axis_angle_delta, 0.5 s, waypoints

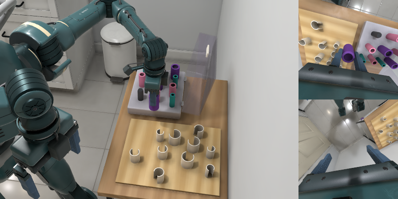R 404 -103 442, 0 0 -100, 0 100 0, 110. L 333 400 163, 0 0 -100, -38 92 0, 35. Base. Camera 765 -342 1040, -36 59 -72, 86 52 0

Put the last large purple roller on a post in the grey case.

right position: 0.0 0.0 0.0; rotation: -0.58 -0.72 -0.37 0.1
left position: -10.3 7.3 0.0; rotation: 0.45 0.89 -0.05 0.4; gripper: 2.5
base: 0.0 0.0 0.0
